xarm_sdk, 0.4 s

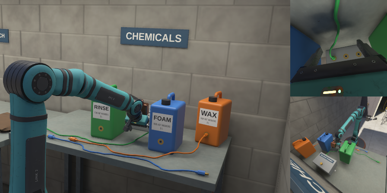R 733 103 55, 61 20 -77, -32 95 0, 110. Camera -329 -780 520, 76 62 -20, 64 -77 6
arm.set_servo_cartesian([732.9, 103.3, 55.1, -179.9, 40.0, -161.4])
arm.set_gripper_position(850)

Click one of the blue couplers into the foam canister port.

arm.set_servo_cartesian([741.6, 80.7, 54.6, -179.9, 40.0, -161.4])
